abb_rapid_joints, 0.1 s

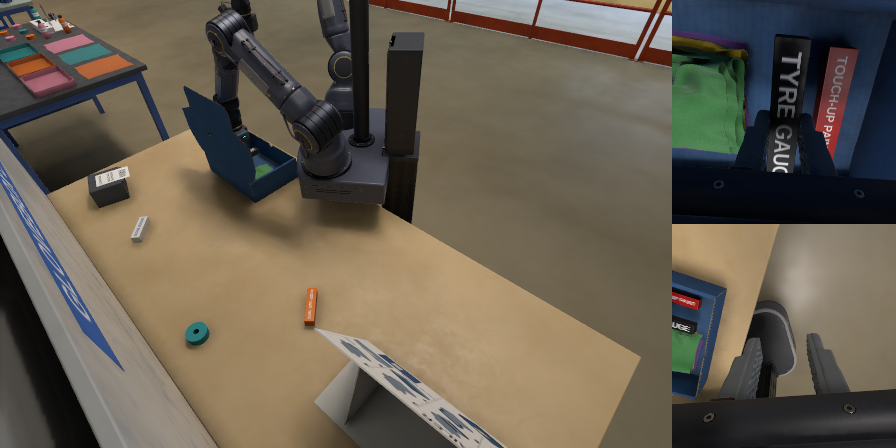R joints -12 14 -18 90 -16 75 8, 445 -307 1147, 0 0 -100, -17 -98 0, 38. L joints -33 61 -10 95 -17 34 99, 440 -16 866, 0 0 -100, 83 -56 0, 23. Torso joints 588. Base. Camera -198 1098 1675, 18 -69 -70, -98 -19 -6
T_ROB_R: MoveAbsJ [-11.9,14.4,-18.2,89.8,-16.0,75.1,8.2], vmax, fine, tool0;
T_ROB_R: g_MoveTo 37.7;
T_ROB_L: MoveAbsJ [-33.4,61.2,-9.5,95.4,-17.0,34.3,98.6], vmax, fine, tool0;
T_ROB_L: g_MoveTo 23.1;
Set_torso [587.8];
Set_base [0.0,0.0,0.0];

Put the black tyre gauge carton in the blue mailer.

T_ROB_R: MoveAbsJ [-11.9,14.5,-18.2,89.7,-16.0,75.2,8.2], vmax, fine, tool0;
T_ROB_L: MoveAbsJ [-32.9,62.6,-9.3,94.8,-16.9,33.6,98.4], vmax, fine, tool0;
T_ROB_L: g_MoveTo 13.7;
Set_base [0.1,0.1,0.0];
